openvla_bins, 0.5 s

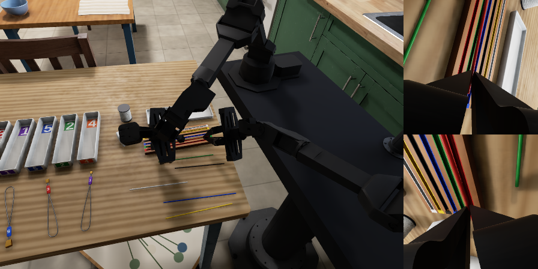R -141 33 720, -41 34 85, 22 94 -27, 2. L 18 7 750, -68 9 72, -16 -99 -3, 2. Camera 608, 5 -67 -74

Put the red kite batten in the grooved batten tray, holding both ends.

130 128 138 136 126 130 0 129 128 141 136 127 130 0
